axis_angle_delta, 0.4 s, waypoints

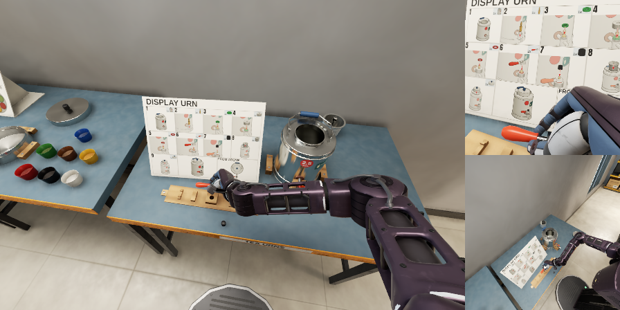R 449 135 99, 0 65 -76, 100 0 0, 1, tips 13 28 104, 13 48 105, 6 37 54, -8 33 49, -18 33 44. Base. Camera 126 10 676, 62 10 -78, 15 -99 0

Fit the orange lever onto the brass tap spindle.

position: 0.4 -9.0 4.0; rotation: 0.99 0.05 0.12 1.2; gripper: 0.0; thumb: 0.1 1.0 -0.3; index: 0.2 -0.9 -0.4; middle: 0.0 0.1 -0.2; ring: 0.0 0.1 -0.1; little: 0.0 0.1 -0.1
base: -0.1 0.1 0.0
